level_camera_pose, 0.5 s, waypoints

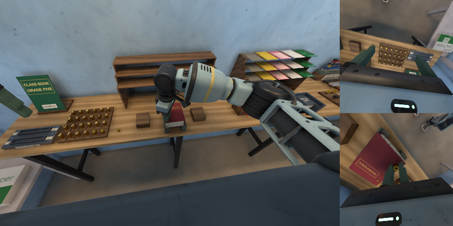R -12 416 336, 0 100 0, -34 0 -94, 14. L -407 202 171, 0 100 0, -99 0 -14, 110. Base. Head -8 49. Camera 1374, 0 76 65, 100 0 0
R497604334500600500466500406014 L398551293500600500401500486110 B500500500 E500500

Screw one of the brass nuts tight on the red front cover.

R497604334500600499401500489000
